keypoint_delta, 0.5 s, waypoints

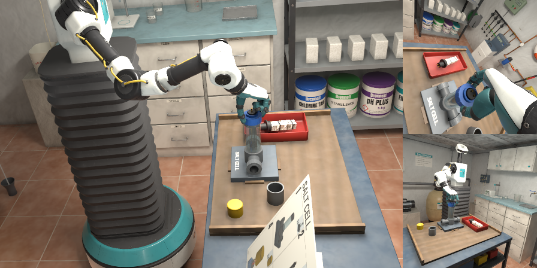R 82 743 1186, 0 100 -1, 84 1 54, 50, tips 14 15 124, 24 80 125, 6 79 125, -10 41 63, -21 40 57. Base. Camera 949, -6 56 83, 100 10 0

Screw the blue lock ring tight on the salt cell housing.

R500500500507500561492499443t503517498i499490499m500491499r500500495l501501497 B500500500
